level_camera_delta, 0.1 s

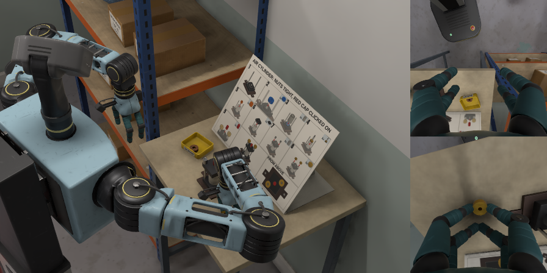R 85 1232 965, 8 100 3, -32 0 95, 18, tips 19 -15 130, 19 19 131, -19 6 126, -19 -5 126. L -221 1096 1177, 0 100 0, -49 0 87, 72, tips 19 44 131, 19 -44 131, -19 -44 131, -19 44 131. Base. Camera 1255, 0 69 72, 100 -1 0

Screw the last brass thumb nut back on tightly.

R500466500500477500485t500516493i500473488m500490495r500510495 L500500500500500500499t500500500i500500500m500500500r500501500 B500500500
